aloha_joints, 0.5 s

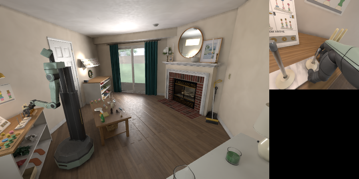R joints 88 5 97 4 -59 22, 145 -565 63, 30 -12 -95, -26 -96 4, 41, tips 20 16 138, 19 98 141, 8 53 89, -13 48 80. Torso joints 684. Base. Camera 1353 1292 853, -94 -16 -29, -15 99 -4
[1.545, 0.087, 1.690, 0.071, -1.036, 0.385, 0.35, 0.020, 0.016, 0.138, 0.019, 0.098, 0.141, 0.008, 0.053, 0.089, -0.013, 0.048, 0.080, 0.684, 0.000, 0.000, 0.000]

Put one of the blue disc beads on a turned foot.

[1.576, -0.018, 2.050, 0.110, -1.303, 0.351, 0.28, 0.021, 0.021, 0.130, 0.021, 0.091, 0.132, 0.008, 0.052, 0.089, -0.013, 0.048, 0.079, 0.685, 0.000, 0.000, 0.000]
